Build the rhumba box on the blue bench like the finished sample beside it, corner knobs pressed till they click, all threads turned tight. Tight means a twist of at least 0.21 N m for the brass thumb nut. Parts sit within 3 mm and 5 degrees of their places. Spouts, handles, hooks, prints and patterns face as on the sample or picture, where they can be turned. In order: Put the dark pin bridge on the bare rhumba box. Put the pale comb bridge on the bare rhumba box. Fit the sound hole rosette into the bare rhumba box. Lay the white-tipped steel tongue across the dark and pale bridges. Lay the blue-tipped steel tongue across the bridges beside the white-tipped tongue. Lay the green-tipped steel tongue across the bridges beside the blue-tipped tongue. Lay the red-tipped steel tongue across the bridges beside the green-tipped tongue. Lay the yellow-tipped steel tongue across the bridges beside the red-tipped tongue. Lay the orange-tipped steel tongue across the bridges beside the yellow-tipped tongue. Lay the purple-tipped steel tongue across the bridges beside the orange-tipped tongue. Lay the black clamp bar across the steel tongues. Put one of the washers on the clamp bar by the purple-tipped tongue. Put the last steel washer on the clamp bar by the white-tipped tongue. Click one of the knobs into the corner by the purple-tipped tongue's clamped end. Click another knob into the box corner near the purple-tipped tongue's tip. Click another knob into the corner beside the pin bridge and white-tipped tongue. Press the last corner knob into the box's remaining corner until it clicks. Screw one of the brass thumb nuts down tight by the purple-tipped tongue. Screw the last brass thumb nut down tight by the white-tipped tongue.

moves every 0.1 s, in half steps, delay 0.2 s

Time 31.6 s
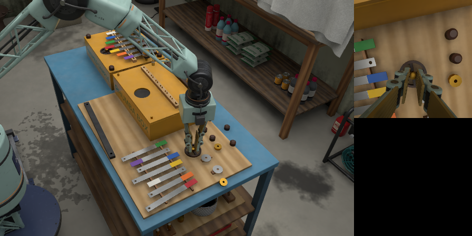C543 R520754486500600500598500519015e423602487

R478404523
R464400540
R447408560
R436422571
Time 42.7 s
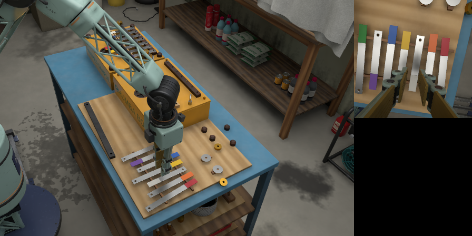C543 R490745451499600501552502415027e402585468

R500506500
hold
hold
hold
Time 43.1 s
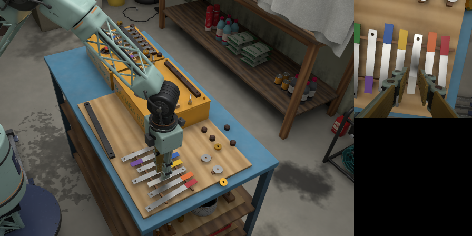C543 R491750450500600500551500414027e405586467

R500516500
R500532500
R502540501
R501532502
R500518500
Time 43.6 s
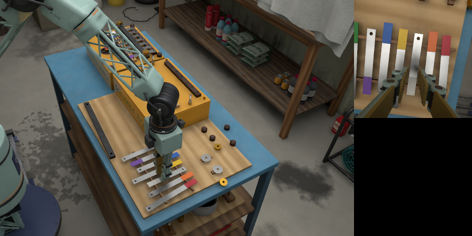C543 R490753450500600500551500414027e406588467

R499506498499500498486
hold
hold
hold
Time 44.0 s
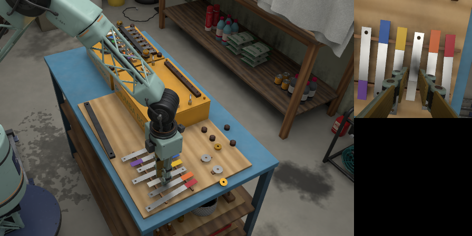C543 R491757450500600500551500414026e408590467

hold
hold
R500496500500500500490
R501484502
R499468504
